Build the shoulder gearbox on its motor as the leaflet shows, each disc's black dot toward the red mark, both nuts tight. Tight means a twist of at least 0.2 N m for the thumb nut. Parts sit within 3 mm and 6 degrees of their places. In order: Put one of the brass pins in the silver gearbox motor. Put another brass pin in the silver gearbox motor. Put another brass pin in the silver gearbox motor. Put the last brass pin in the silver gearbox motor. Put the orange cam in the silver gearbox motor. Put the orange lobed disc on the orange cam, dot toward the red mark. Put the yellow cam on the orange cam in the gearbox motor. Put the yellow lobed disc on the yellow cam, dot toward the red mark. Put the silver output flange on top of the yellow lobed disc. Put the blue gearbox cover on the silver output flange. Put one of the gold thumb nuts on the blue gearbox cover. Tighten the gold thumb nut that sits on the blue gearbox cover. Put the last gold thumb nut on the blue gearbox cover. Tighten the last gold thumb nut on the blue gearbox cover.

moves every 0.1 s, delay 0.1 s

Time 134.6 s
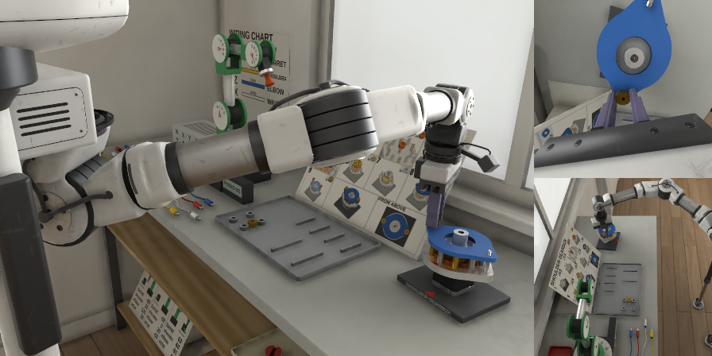C520 R581606463499600500436499423023e521538396

R501499501500554500500
R501499500500537500500
R501499500500520500514
R501499500500508500511
R501499500500503500500
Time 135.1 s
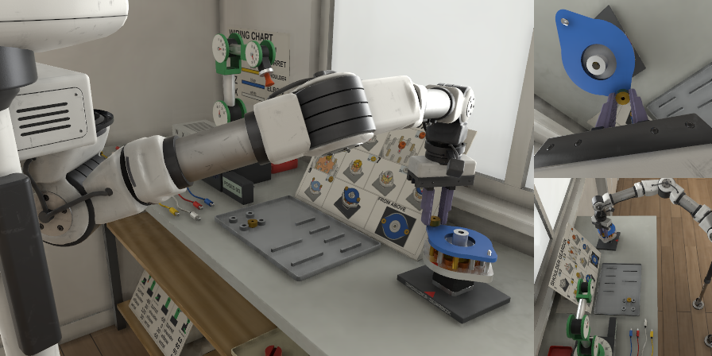C520 R581606464499600500401499490022e520535397

hold
R500500500500500500500
hold
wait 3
R499500500500479500500
R499500500500457500500
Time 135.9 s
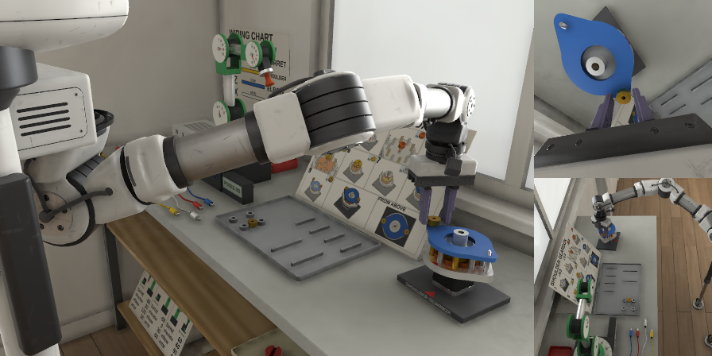C520 R581606464499600500400499493033e520535397

R500501500500443499500
R500501500500439499500
R500501500500437499500
R500500500500437500500
R500500499500437500500
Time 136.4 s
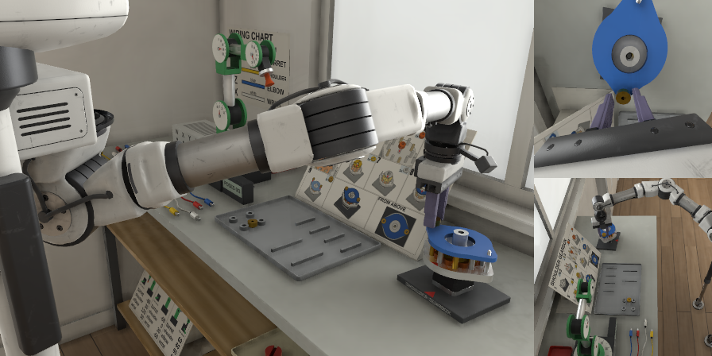C520 R581606464499600500445500416033e521539396

R500500499500437499500
R500500500500436499500
R500501500500436499500
R500500501500437499500
R500500500499437500500
